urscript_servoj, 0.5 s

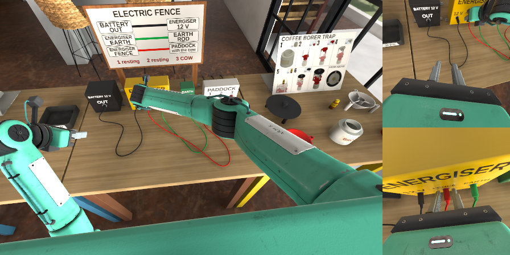R joints 67 -11 -90 41 -144 59 68, 779 131 56, 59 0 -80, 0 -100 0, 28. L joints 12 4 23 131 26 -111 153, 514 340 201, 58 -21 -78, -34 -94 0, 29. Torso joints 709. Base. Camera 131 -6 691, 60 -7 -80, -11 -99 0
servoj([1.1734, -0.1970, -1.5643, 0.7216, -2.5061, 1.0214, 1.1945]) # right
rq_move(190) # right
servoj([0.2070, 0.0698, 0.3976, 2.2817, 0.4581, -1.9358, 2.6716]) # left
rq_move(189) # left
set_torso([0.709])
set_base([0.000, 0.000, 0.0000])

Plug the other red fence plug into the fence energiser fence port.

servoj([1.2020, -0.1040, -1.5656, 0.9530, -2.5215, 1.1400, 1.2697]) # right
servoj([0.2056, 0.0690, 0.3976, 2.2858, 0.4581, -1.9373, 2.6725]) # left
set_base([0.000, 0.000, -0.0003])
